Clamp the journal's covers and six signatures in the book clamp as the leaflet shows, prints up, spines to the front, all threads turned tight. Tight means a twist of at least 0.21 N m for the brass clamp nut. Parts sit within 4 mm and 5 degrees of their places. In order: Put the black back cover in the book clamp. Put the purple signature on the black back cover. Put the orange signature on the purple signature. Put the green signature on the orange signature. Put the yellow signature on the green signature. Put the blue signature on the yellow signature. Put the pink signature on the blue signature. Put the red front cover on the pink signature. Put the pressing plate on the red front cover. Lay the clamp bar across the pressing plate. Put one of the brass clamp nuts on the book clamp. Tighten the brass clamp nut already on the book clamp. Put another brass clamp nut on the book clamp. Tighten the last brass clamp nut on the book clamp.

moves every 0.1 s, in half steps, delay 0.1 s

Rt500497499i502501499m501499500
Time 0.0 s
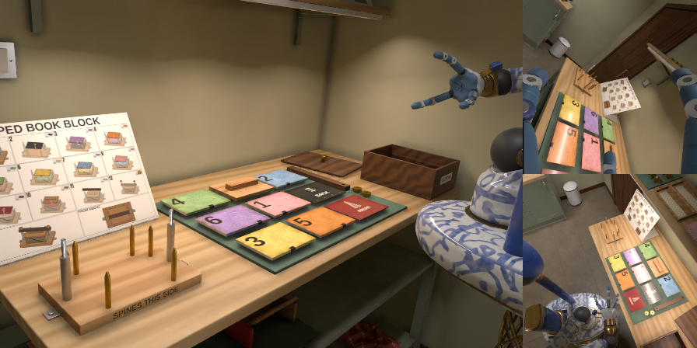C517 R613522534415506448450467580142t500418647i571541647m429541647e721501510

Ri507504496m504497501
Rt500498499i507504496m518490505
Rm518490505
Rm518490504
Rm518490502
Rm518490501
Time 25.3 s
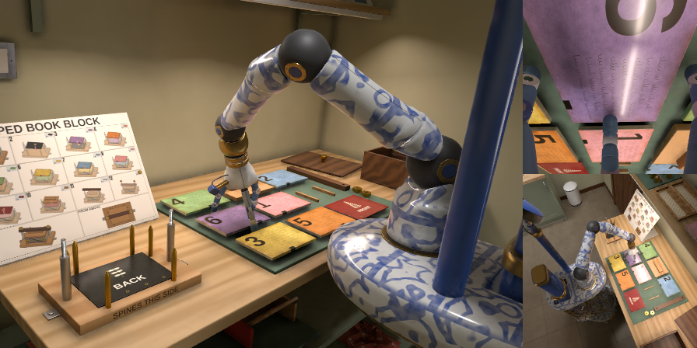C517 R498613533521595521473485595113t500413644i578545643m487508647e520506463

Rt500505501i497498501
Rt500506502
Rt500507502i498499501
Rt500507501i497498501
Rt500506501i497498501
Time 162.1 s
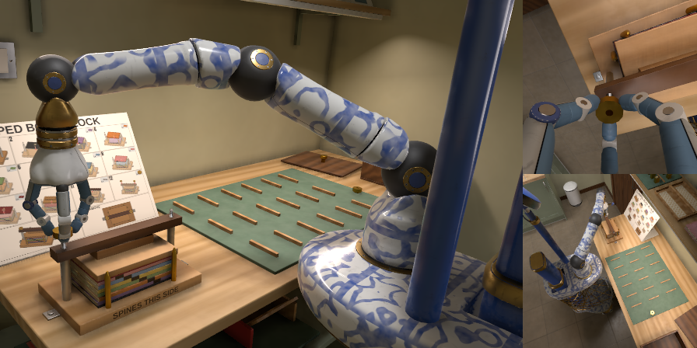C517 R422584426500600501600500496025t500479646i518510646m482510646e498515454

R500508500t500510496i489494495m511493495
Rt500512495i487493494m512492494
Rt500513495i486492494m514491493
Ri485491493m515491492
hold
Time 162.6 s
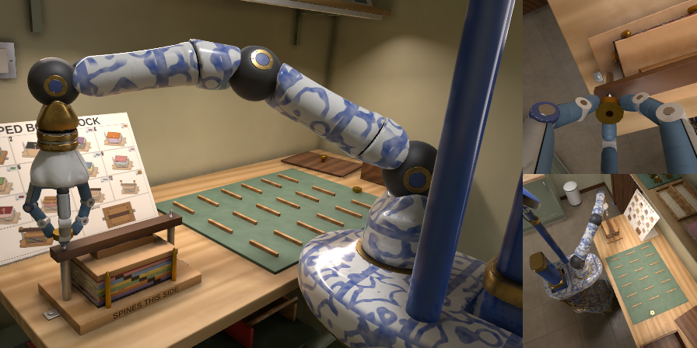C517 R422584426500600501600501496025t500479646i518510646m482510646e498515454

R501504501
R501502501
hold
hold
R499504501
R497504503
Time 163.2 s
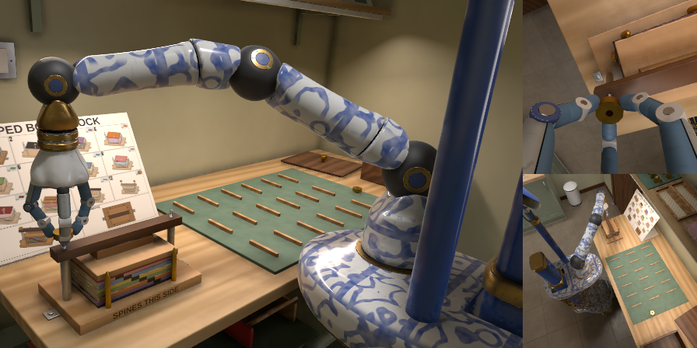C517 R422584426500600501600500496025t500479646i518510646m482510646e498515454

hold
R499504499
R500500494t500509496i490493495m510494495
R503498494
R504498496t500510496i488493495m510493495
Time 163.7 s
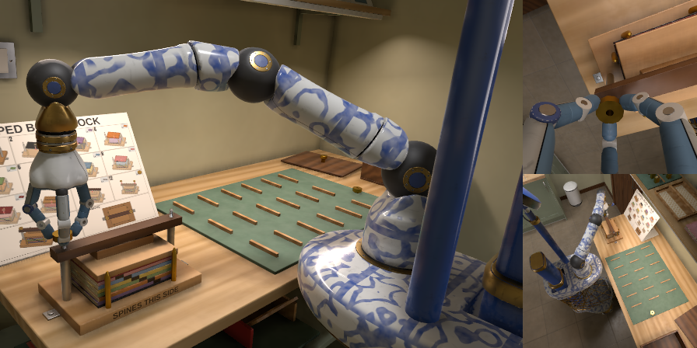C517 R422585426500600501600500496026t500479646i519510646m482510646e498516454

R506500497t500511495i486492493m512492494
R506500500t500513494i484492492m513491493
R506498503
R503498503
R502498504m514492493
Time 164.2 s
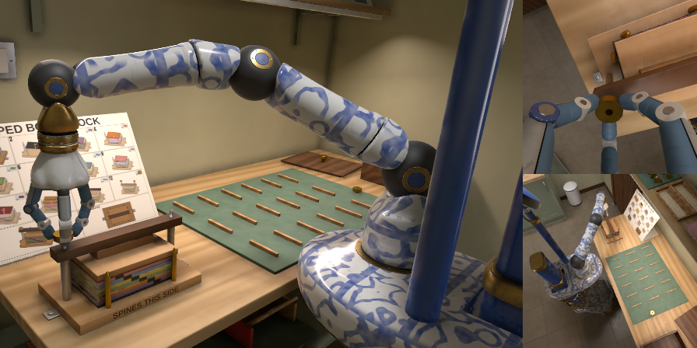C517 R422585426500600501600500496025t500478646i518509646m482509646e498515455

R501498501
R500498497
hold
hold
Rt500510496i490494496m509494496
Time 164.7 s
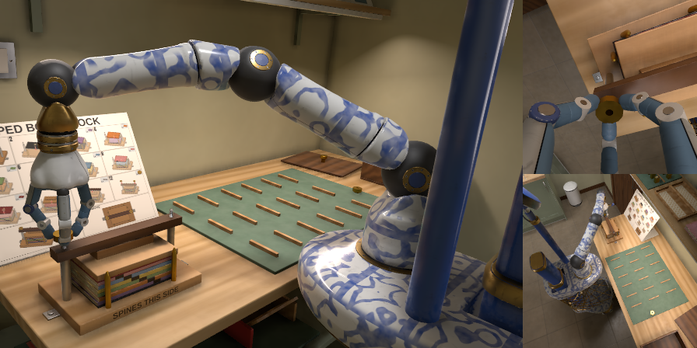C517 R422585426500600501600500496025t500478646i518510646m482509646e498515454

hold
R500500500
R500508500i489494495
R501516499
R501512499
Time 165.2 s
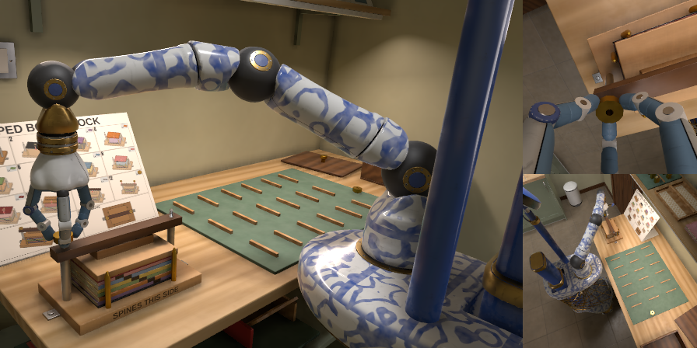C517 R422587426500600501600500496026t500478646i519510647m482509646e498516454

Rt500511496i488494495m510493495
Rt500512495i486493493m511493494
Rt500513494i485492492m513492493
R501502499501508499500t500514494i484492492
R501502499500546500500
R501502499500586500500
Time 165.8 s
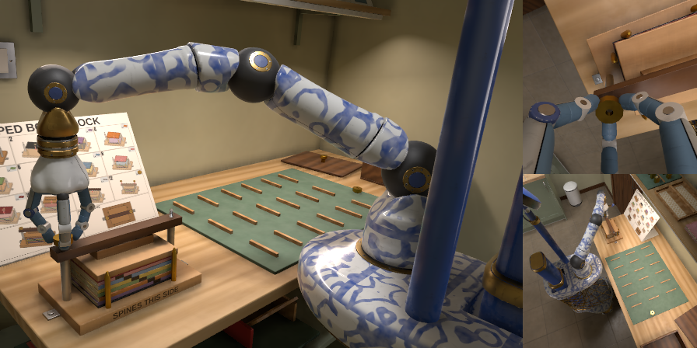C517 R422587426500600502599500490025t500478646i519509646m483509646e498516454

R501502499500606500500
R500502500499610501500
R500502500499612501500
R500502500500612500500
R500502500500612500500e500500492
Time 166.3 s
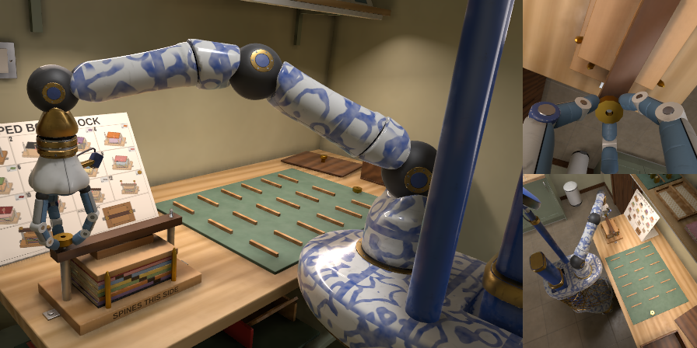C517 R422587426500600501548501412025t500478646i519509646m483509646e499514450

R500502500500610500500
R500502500499610501500
R500502500501610501500
R501502501500610500500
R500502503499610501500m514490493
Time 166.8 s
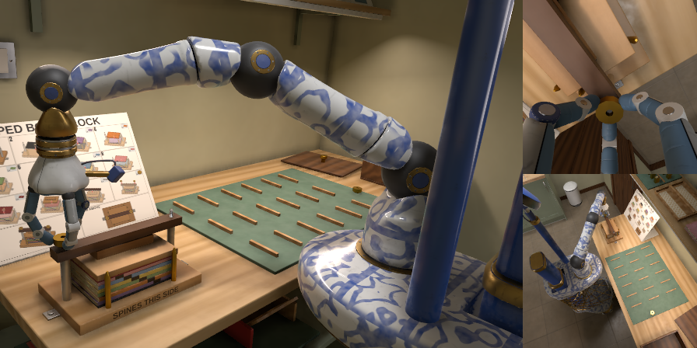C517 R422587426500600502450502413025t500479646i518510646m482510646e499513447

R500502503500610503500
R501502501501610501500
R501504501500610500500
R502504504499610501500
R502502504499610501500
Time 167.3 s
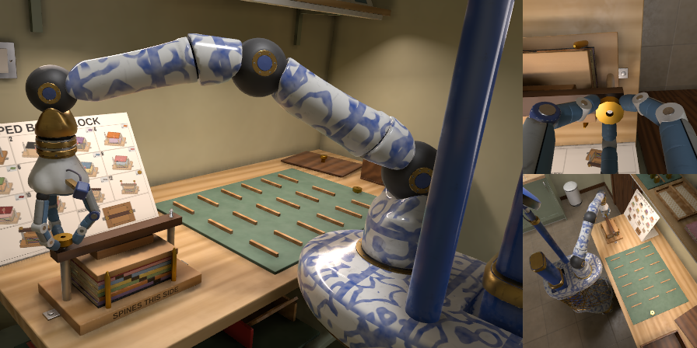C517 R422587426500600501400500496025t500479646i518510646m482510646e500511443

R503504503501612501500
R503504503501610501500
R503504503500610500500
R503504503500610500500
R503504503501610501500
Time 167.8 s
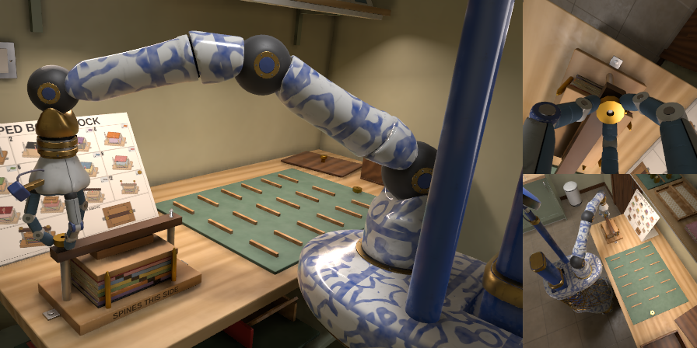C517 R422587426500600501445499583025t500479646i519510646m483510646e501510438

R504504501501610501500
R504504501500612500500
R504504501500612500500
R504504501501610501500
R504504501501610501500
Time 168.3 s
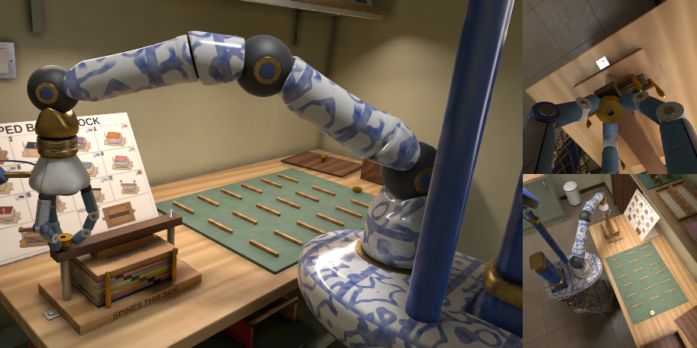C517 R422587426500600501542499591025t500479646i520509646m484510646e502510434

R503504500500602500500i482493492m511490493
R503504503500564500500
hold
R504504501501504499500
hold
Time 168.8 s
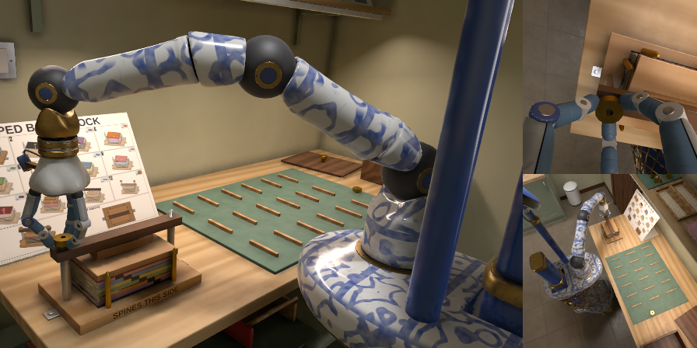C517 R422587426500600501586500552025t500478646i519509646m483509646e502510431

hold
Rt500511496i487495495m509494496
R504504501500494500500t500504499i496498499m503498499
R503504500501478499500t500499500i501500500m499500500
R503504500500460497500t500499500i501501500m499501500
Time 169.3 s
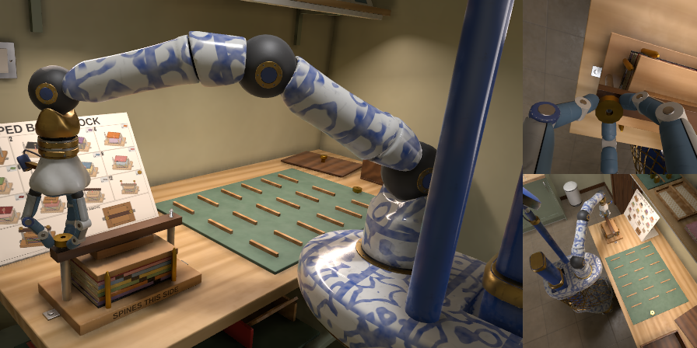C517 R422587426500600502582499557027t500477647i520510647m482509646e502510431

R501504501500430497500t500499500i501501500m498501500
R501500501500402497500t500499500i501501500m498502500
R500498500499390499500t500496499i504502499m495503500
R500498500499388499500t500495499i504502499m496504500
R500498500500390500500t500497500i504502500m496503501
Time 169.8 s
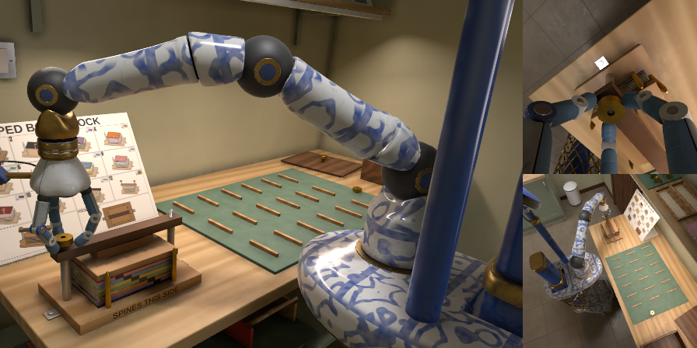C517 R423587426501600501512499599037t500472646i523513646m478512646e502510435

R500500500500390500500i502501500
R500500500501390499500i500501500
R500500500500388497500m499501500
R500500500500390497500
R500500500499388499500
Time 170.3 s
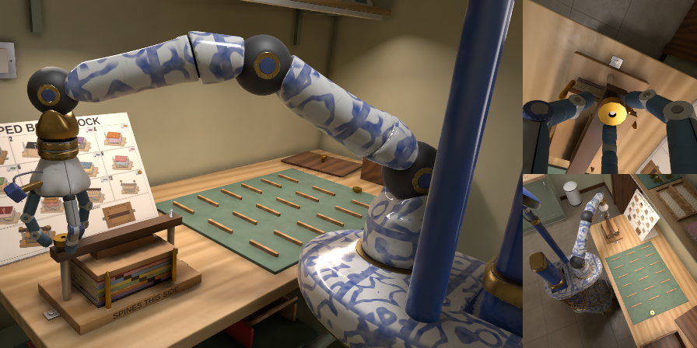C517 R422588426500600502421499561041t500471647i525514646m476514647e501510440

R500498500499388499500
R500498500501388499500
R500500500501390499500
R500500500500390497500
R500498500499390499500
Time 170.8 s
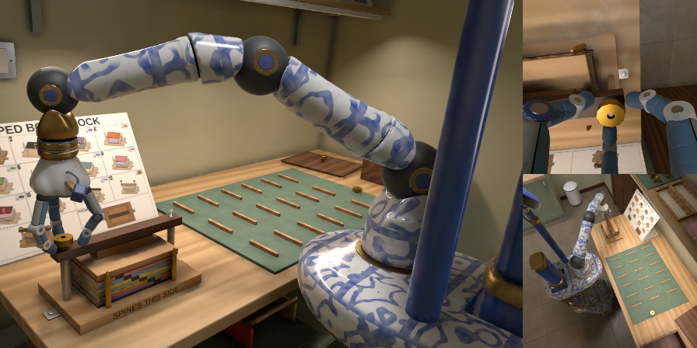C517 R422587426500600502407501464041t500471647i525514646m475514647e500511444

R500500500499390499500
R500500500501390499500e494510521
R500500500501388499500
R500498500499388499500
R500498500499390499500
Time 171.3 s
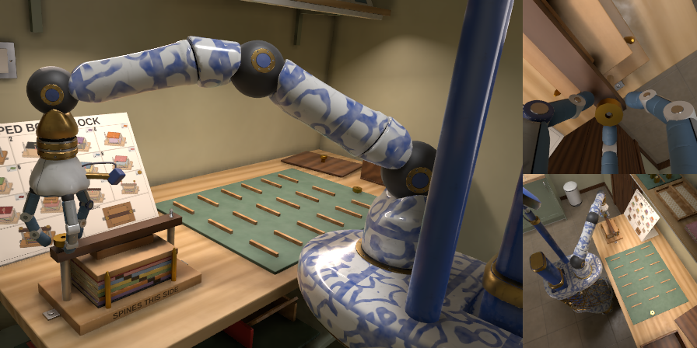C517 R422587426500600501483501401041t500471647i525514646m475514647e499513449

R499500499501390499500
R499500499501390499500
R500500500500390500500
R501500501500388500500
R500500500501390499500
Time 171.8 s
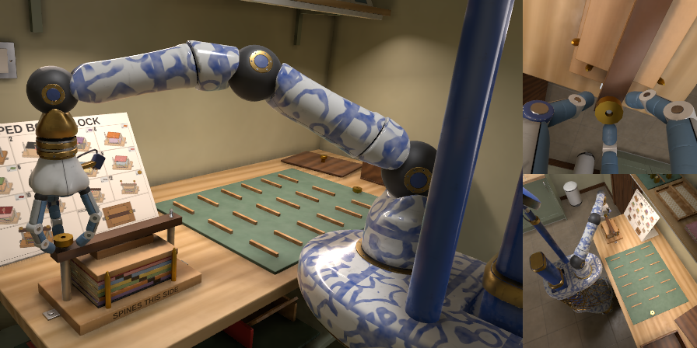C517 R422588426500600501576501435041t500471647i525514646m475514647e498515453

R499498499501390499500
R500498500499390499500
R501500501499398499500
R500500500500434500500
hold
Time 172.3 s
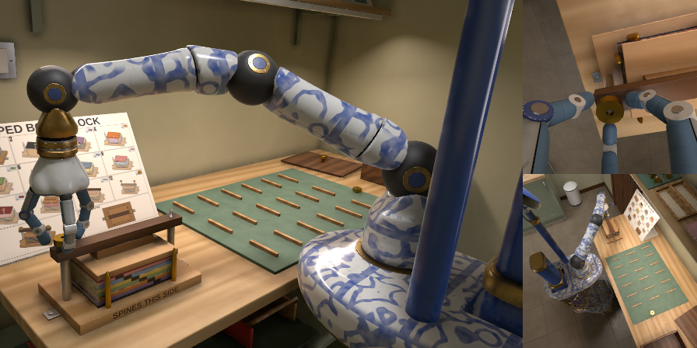C517 R422588426500600501598500518041t500471647i525514646m475514647e497517455

R501498499500496500500
hold
R500500500
Rt500503500i498499500m503499500
Rt500505500i496498500m504498500
Rt500505500m504498500
Rt500505500i496498500m504497500
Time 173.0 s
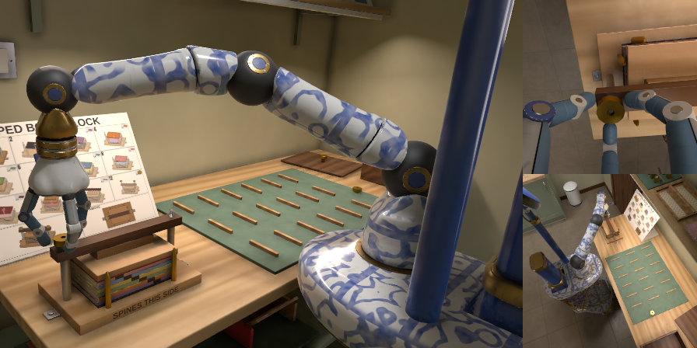C517 R422587426500600501598499520035t500475647i522513646m478513647e497517455

Rt500505500i496498500m504497500
Rt500503500i496497500m504497500
Rt500499500i501500500m505498500
Rt500504499i497498499m503499499
Rt500509496i490494495m509495495
Rt500512495i487492494m511494494
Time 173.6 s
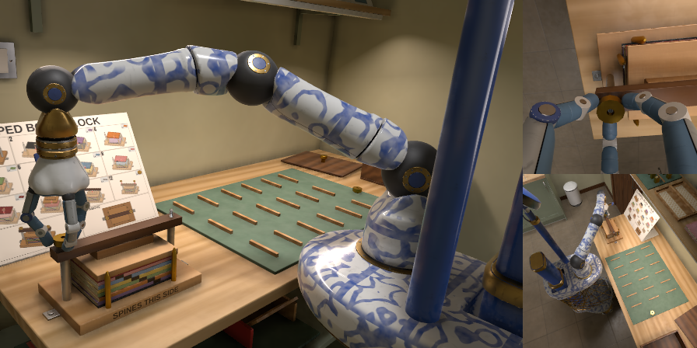C517 R422587426500600501598500520028t500478647i520512647m482510647e497517455

R501500501500508500500
R501498501500546500500t500510496
R501498501500586500500
R501500501501608501500t500511495i486493494m511493494
R503500500501612501500t500513495i485492493m513491493
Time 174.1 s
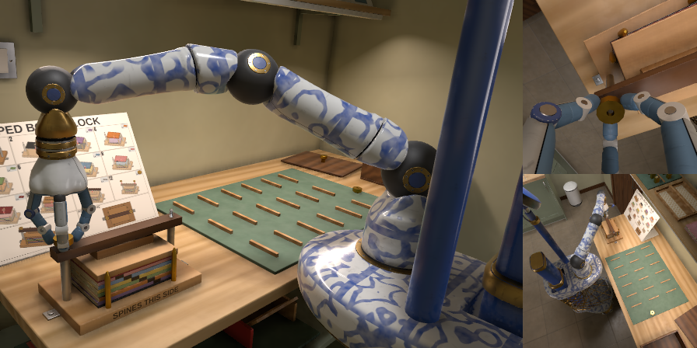C517 R422588426500600502595500468026t500479647i520511646m483510646e498516453

R503498500499612501500t500514494i483492492m514490492
R503498500499612501500i484492492
R503500500500610500500e503496491
R503498500500610500500
R503498500500612500500
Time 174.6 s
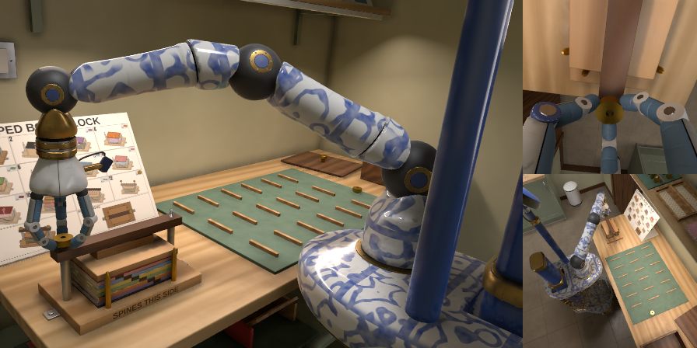C517 R422588426500600501521501402026t500479647i518511646m482509646e498514450

R503498500499612501500
R503498500499612501500
R504500498500612500500
R503500497500610500500
R503498497500610500500
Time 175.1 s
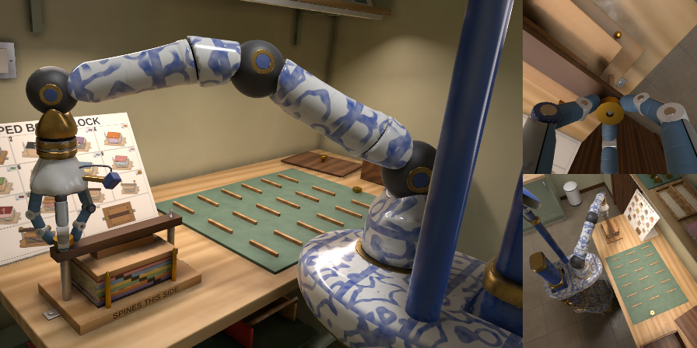C517 R422588426500600501427501431026t500479646i518511646m482510646e499512446

R503498497500612503500
R503500497500612503500
R501500499499610501500
R501498499500612500500m516490491
R501498499500612500500
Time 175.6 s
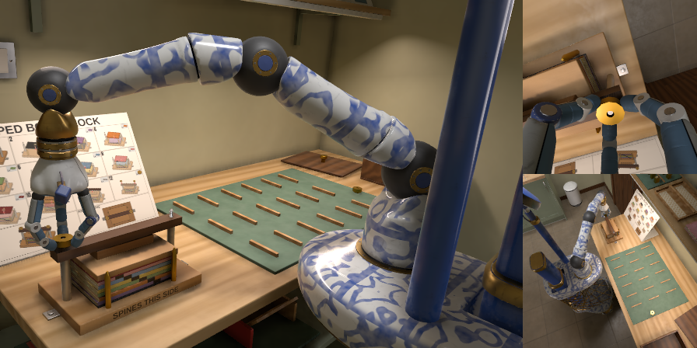C517 R422587426501600501404500528026t500479646i518512646m482510646e500511442

R501500499500610503500
R501500499500612503500
R501498499500610503500
R501498499500612500500
R500500500500610500500
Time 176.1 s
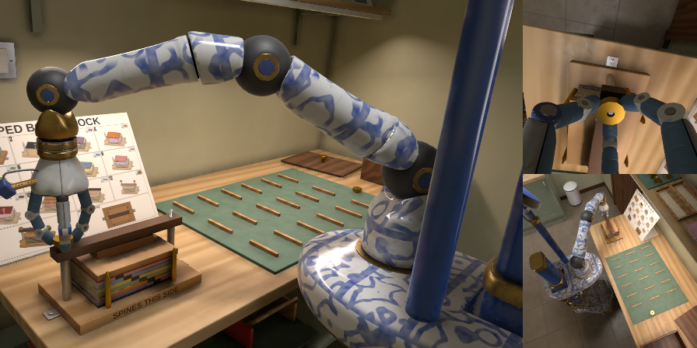C517 R422587426501600501474499596026t500480646i519512646m483510646e501510437

R500500500501612501500
R500498500500610503500
R501500501500610503500
R501500501501612501500
R501498501501610501500
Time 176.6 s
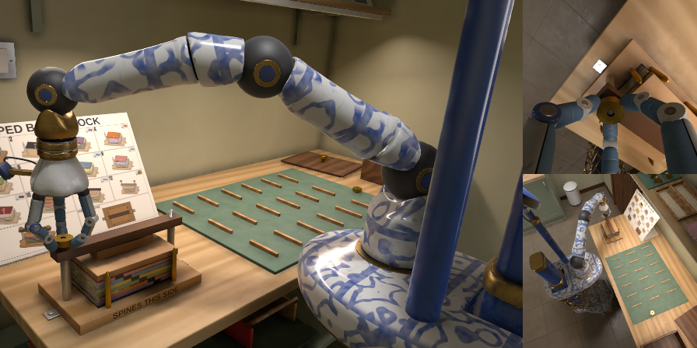C517 R422588426500600501569499572026t500479646i519511646m483510646e502511432

R501498501501604501500
R501498501500566500500
R501500501500524500500
Rm514489492
hold
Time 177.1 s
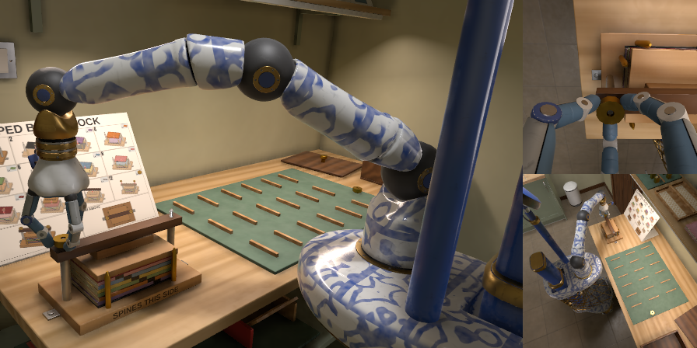C517 R422588426500600501595500530026t500479646i519511646m483510646e502511430

Rt500510496i488494495m511492495
R501498501500496500500t500503499i496498499m504497499
R501498501500492500500t500499500i501500500m500501500
R501500501501480499500t500499500i501500500m499501500
R501500501501460499500t500499499i502501499m499501499
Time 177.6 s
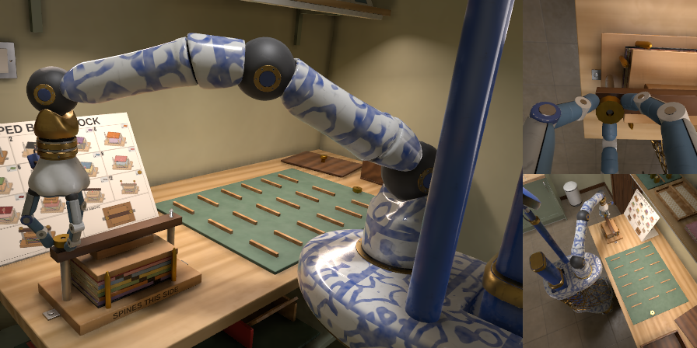C517 R422587426500600502593499537029t500477647i520512647m481510647e502511430

R501500501499430499500t500499499i502501499m499501499
R501500501499404499500t500495500i505502500m496503500
R500498500501390499500t500495500i504502500m495503500
R500498500501388499500i502501501
R500498500499388499500t500499500
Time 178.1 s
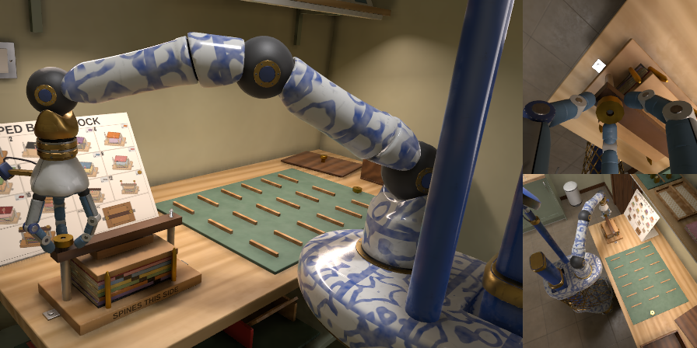C517 R422587426500600502534498594039t500472647i525514646m477513646e502510434

R500500500499388499500
R500500500499390499500m499500501e497502524
R500500500500388497500i500501500
R500498500501390499500
R500498500500388500500
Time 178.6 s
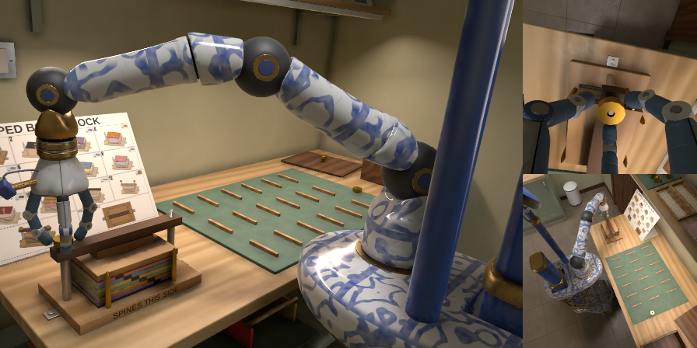C517 R422588426500600502436499577041t500472647i524514647m475514647e501511439

R500500500499388499500
R500500500500388497500
R500500500501390499500
R500500500501388499500
R500500500500388497500
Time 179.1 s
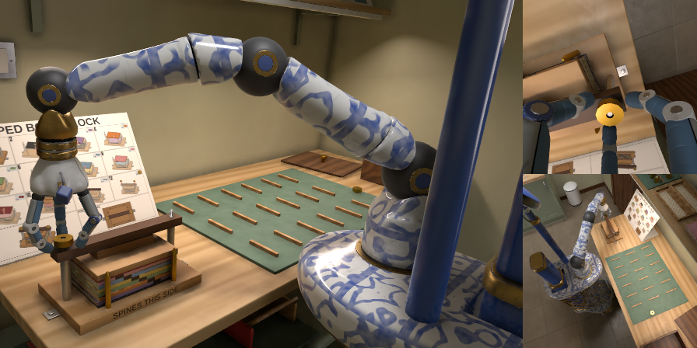C517 R422588426500600502401500483041t500472647i524514647m475514647e500511443

R500500500500390497500
R500500500499388499500
R500498500499388499500
R501498501501388499500
R501500499501390499500
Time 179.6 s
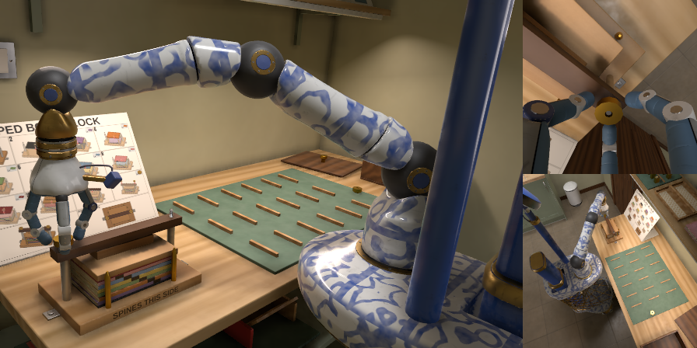C517 R422588426500600501464501407041t500472647i524514647m475514647e499513448

R500500500500388500500
R500500500499386499500
R500500500501388499500
R500500500501390499500
R501498499501390499500
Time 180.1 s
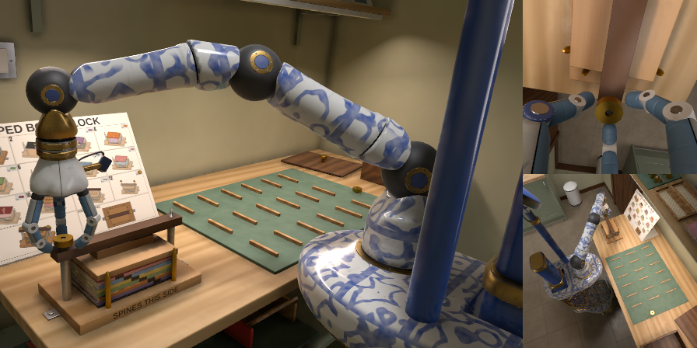C517 R422588426500600502562501421041t500472647i524514647m475514647e498515451

R500498500499388499500
R500500500499388499500
R500500500500396500500e496510519
R501500501500434500500
R500500500500474500500
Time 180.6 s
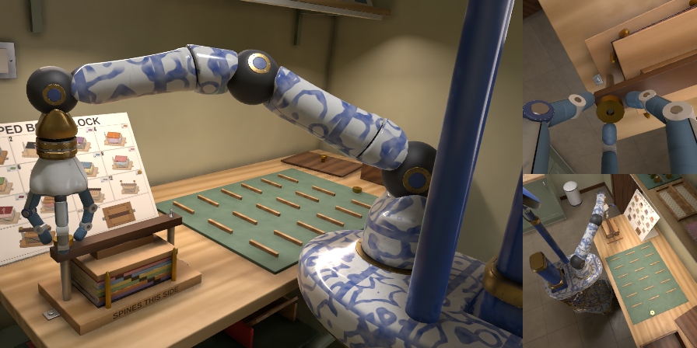C517 R422588426500600501600500500041t500472647i524514647m475514647e497517455

hold
hold
Rt500503500i497498500m503499500
Rt500505500i495497500m505498500
Rt500505500m505497500
Rt500505500i495497500m505497500
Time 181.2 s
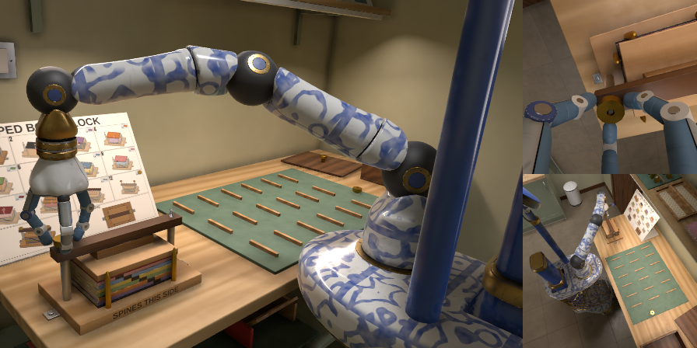C517 R422588426500600501600500502033t500476647i521512647m479512647e497517455

Rt500505500i499499500m505497500
Rt500505500m505497500
Rt500501499i497498499m502499499
Rt500506497i490494496m508496496
Rt500510495i485491493m512493493
hold
R500498500500508500500
R500498500500544500500
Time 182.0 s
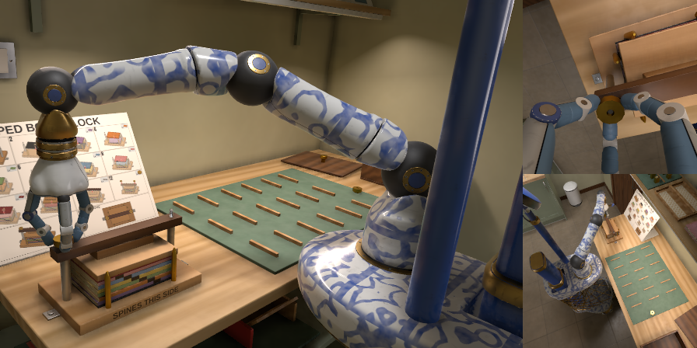C517 R422588426500600501600500501026t500479646i520511647m483510646e497517455

R500498500500584500500t500510496m512493494
R503498500500604500500t500511496i485492493m513492494
R503498500500608503500t500512495i483491492m514491493
R503498500500608503500t500514494i482490491m515491492
R503498500500608500500i483491491m516492491
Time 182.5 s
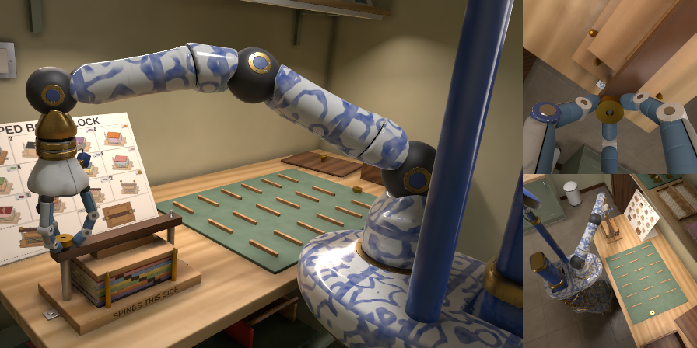C517 R422588426500600502570501428026t500478647i519511647m482509647e498515452

R501498499500608500500m517492491
R503498500499606501500
R503498500499608501500
R503498500500608500500i485490492
R501498499500610500500
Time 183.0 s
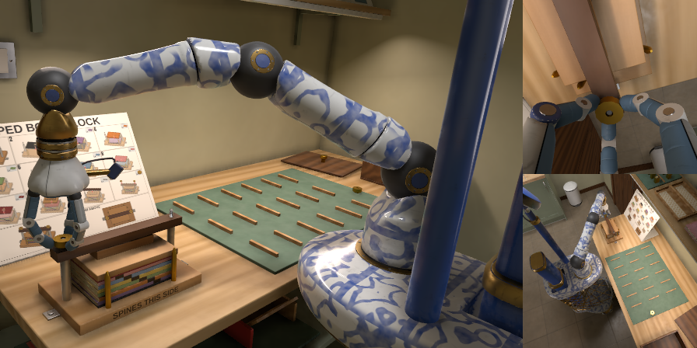C517 R422588426500600501477501403026t500479646i518511646m482509647e499513448

R503498500499606501500
R504498498499608501500
R503498497500606500500
R503498497500606500500
R503500497501606501500e503496491
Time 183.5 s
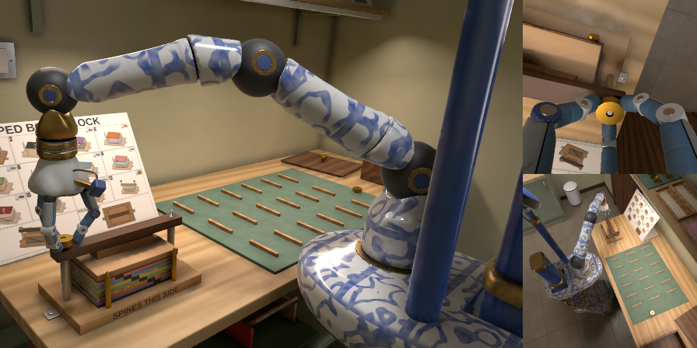C517 R422588426501600501406501466026t500479646i518511646m482510647e500512444

R503500497500608503500
R503498497499608501500
R503498497499606501500
R501500499500608500500
R501498499501608501500i485488492m518491491
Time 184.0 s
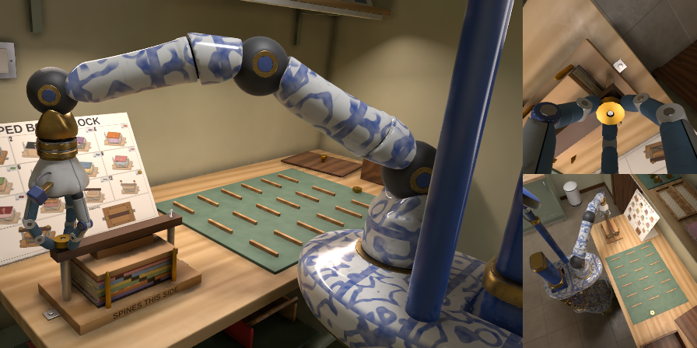C517 R422588426500600501421499561026t500480646i518512647m482510647e500511440

R501498499501606501500
R501500499500608503500
R501500499499608501500
R501498499499608501500
R500500500501608501500
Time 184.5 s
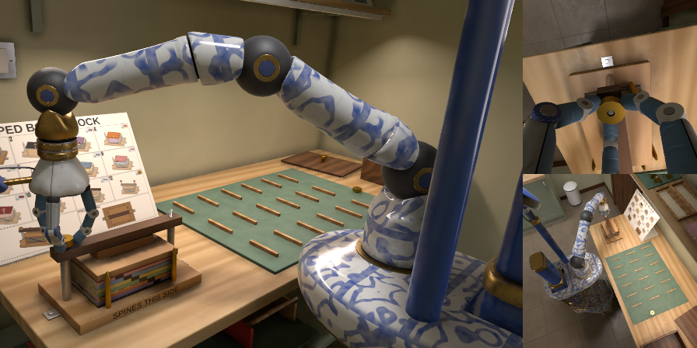C517 R422588426500600501508499600026t500480646i520511647m483511647e501510436

R500500500501608501500i483489491m516489491
R500500500501608501500
R501500501501608501500
R501500501501600501500
R501500501500562500500
